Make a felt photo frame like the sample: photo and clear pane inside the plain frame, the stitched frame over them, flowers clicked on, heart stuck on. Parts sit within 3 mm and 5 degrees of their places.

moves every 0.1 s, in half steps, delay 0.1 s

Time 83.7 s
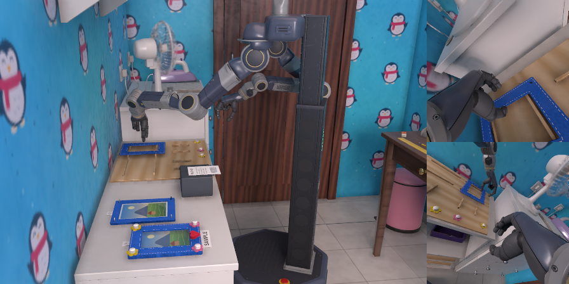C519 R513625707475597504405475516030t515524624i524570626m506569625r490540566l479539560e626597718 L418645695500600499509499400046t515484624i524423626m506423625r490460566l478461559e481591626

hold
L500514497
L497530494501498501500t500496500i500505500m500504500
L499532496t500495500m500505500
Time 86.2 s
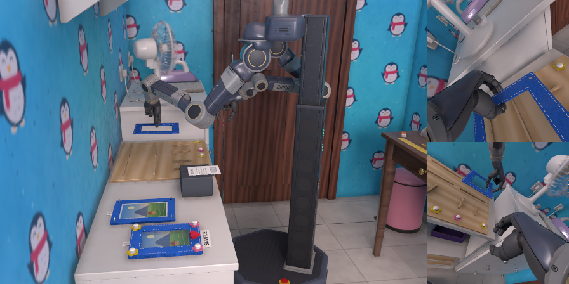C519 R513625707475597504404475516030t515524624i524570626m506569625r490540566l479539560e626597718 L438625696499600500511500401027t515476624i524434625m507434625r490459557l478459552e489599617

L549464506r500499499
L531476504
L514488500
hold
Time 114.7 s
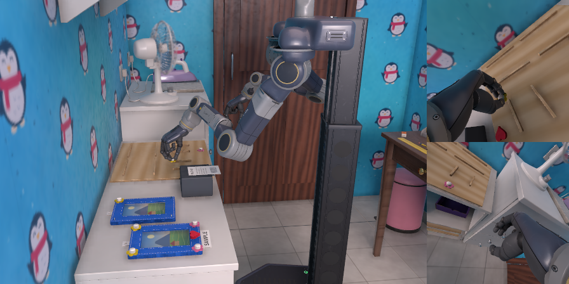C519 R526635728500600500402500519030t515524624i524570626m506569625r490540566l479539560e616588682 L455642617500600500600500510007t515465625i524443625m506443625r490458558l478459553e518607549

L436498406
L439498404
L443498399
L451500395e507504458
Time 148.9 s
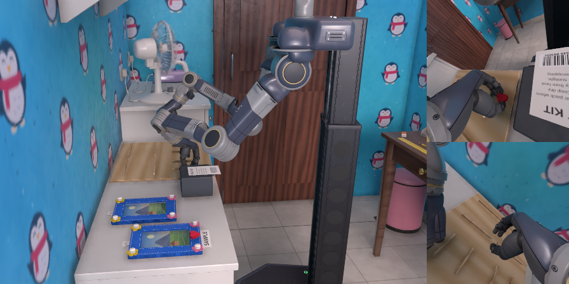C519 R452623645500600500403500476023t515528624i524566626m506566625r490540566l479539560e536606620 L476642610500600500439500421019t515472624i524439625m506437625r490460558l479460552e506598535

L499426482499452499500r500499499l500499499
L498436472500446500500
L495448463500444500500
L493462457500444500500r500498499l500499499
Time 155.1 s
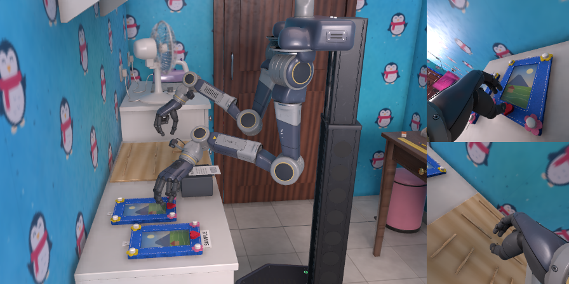C519 R452623645500600500403500476023t515528624i524566626m506566625r490540566l479539560e536606620 L461648539483597480562526574030t515475624i524431625m506431625r490460566l479461559e558618537

L503508500
hold
L503504500
L500504500
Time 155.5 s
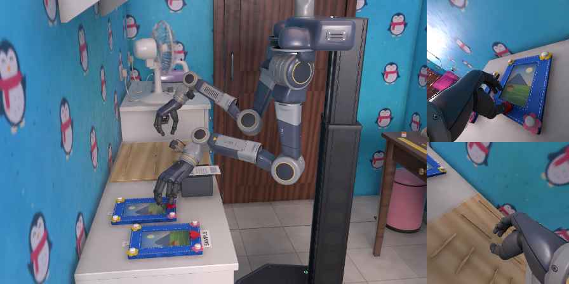C519 R452623645500600500403500476023t515528624i524566626m506566625r490540566l479539560e536606620 L461648539483597480562526574029t515475624i524431625m506431625r490460566l479461559e558618537

Lt500501501
Lt500502501
Lt501502501
L501504499
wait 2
L501500499t501503500
L501496499
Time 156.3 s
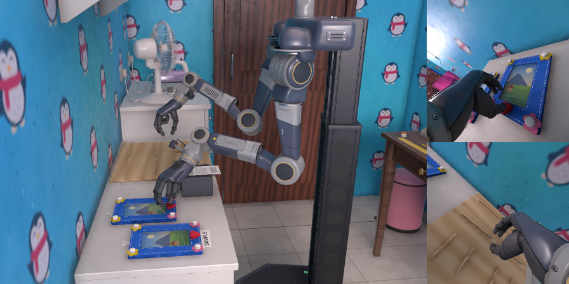C519 R452623645500600500403500476023t515528624i524566626m506566625r490540566l479539560e535606620 L461648539483597481562526574029t515475624i524431625m506431625r490460566l479461559e558618537

L501488499
L503480500
L507472502t500499500
L516466502499500501500
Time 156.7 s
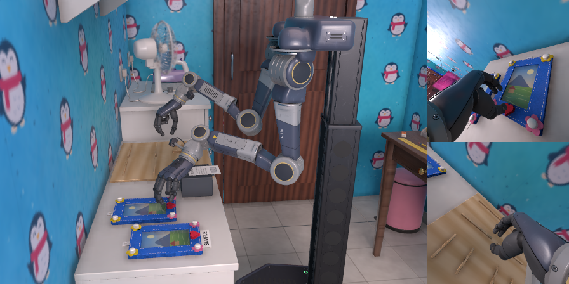C519 R452623645500600500403500476023t515528624i524566626m506566625r490540566l479539560e536606620 L461644539483597480562526574031t515477624i524431625m506431625r490460566l479461559e557618537

L537458504496500501500t500498500
L562454507494500503500t500504500i500495500m500495500
L578456509496500504500t500512500i500487500m500487500e585490543
L586462509494500505500t500519500i500481500m500481500e598480551
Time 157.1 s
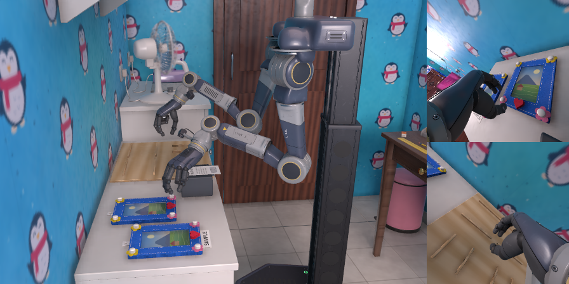C519 R452623645500600500403500476023t515528624i524566626m506566625r490540566l479539560e536606620 L475634540481595477561530573046t515483625i524422626m506422625r490460566l479461559e569617543

L585466511494500505500e598472542
L578472509496500504500
L559480504496500501500
L540488501496500501500
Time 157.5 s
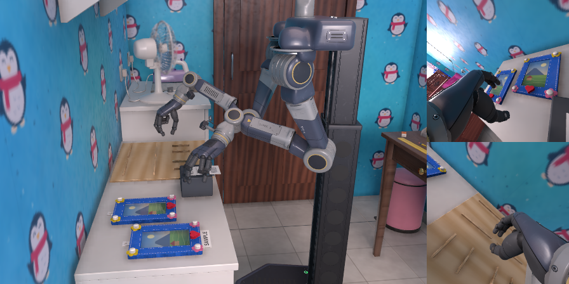C519 R452623645500600500403500476023t515528624i524566626m506566625r490540566l479539560e535606620 L489629542478594474561534572069t515495624i524411625m506411625r490460566l479461559e588611549

L518494502
L506498500
hold
hold
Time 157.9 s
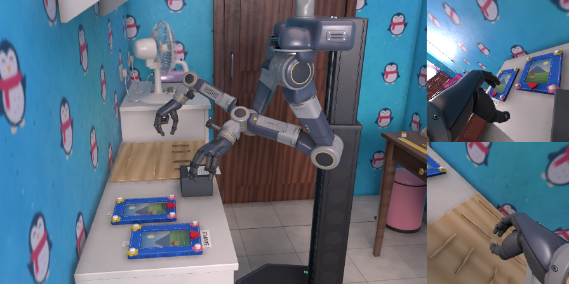C519 R452623645500600500403500476023t515528624i524566626m506566625r490540566l479539560e535606620 L491628542478594473561535572070t515496624i524411625m506411625r490460566l479461559e591610549

hold
hold
hold
hold
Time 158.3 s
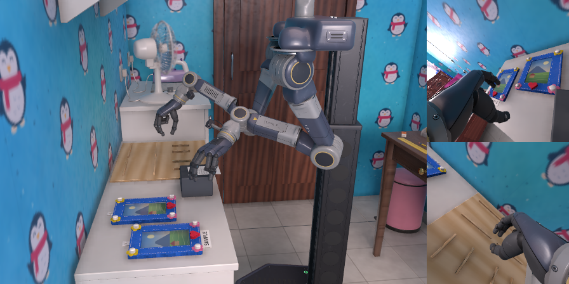C519 R452623645500600500403500476023t515528624i524566626m506566625r490540566l479539560e535606620 L491628542478594473561535572070t515496624i524411625m506411625r490460566l479461559e591610549

hold
hold
hold
hold
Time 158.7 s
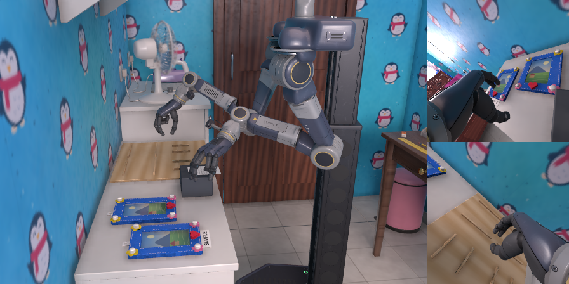C519 R452623645500600500403500476023t515528624i524566626m506566625r490540566l479539560e535606620 L491628542478594473561535572070t515496624i524411625m506411625r490460566l479461559e591610549

done
